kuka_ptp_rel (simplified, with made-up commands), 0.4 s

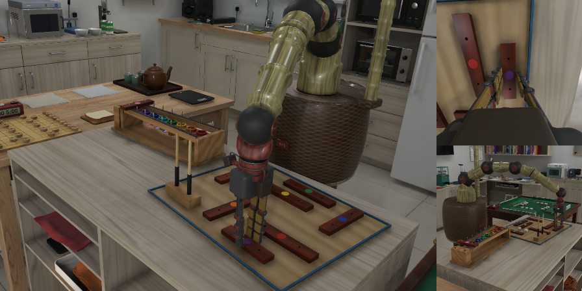R joints -27 62 17 44 0 58 -62, 741 368 37, -1 -1 -100, 100 -1 -1, 33. Torso joints 266. Base. Camera 1350 945 607, -61 -70 -38, -76 64 5

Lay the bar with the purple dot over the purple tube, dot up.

PTP_REL {A1 1.50, A2 -9.46, A3 2.17, A4 7.08, A5 -0.19, A6 -0.03, A7 1.39}
GRIP(0.0)
